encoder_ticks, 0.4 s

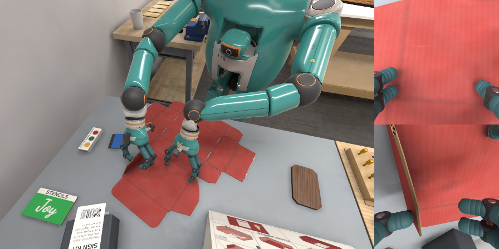R joints 77 23 -57 45 64 -58 -57, 695 -69 50, 42 22 -88, -9 97 21, 46, tips 0 -33 130, 12 30 131, -12 30 131. L joints 81 27 -78 68 -125 68 -23, 616 56 22, 43 5 -90, 3 -100 -4, 93, tips 0 56 146, 12 -54 147, -12 -54 146. Torso joints 479. Base. Camera 830 215 607, -54 -34 -78, -56 83 2
2930,2313,1404,2564,2780,1392,1395,46,0,-33,130,12,30,131,-12,30,131,2970,2352,1163,2823,621,2821,1784,93,0,56,146,12,-54,147,-12,-54,146,479,0,0,2048

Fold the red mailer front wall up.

2950,2225,1402,2446,2771,1431,1373,43,0,-30,128,12,31,130,-12,31,130,2963,2341,1157,2803,619,2808,1777,93,0,59,146,12,-54,147,-12,-47,148,478,0,0,2048
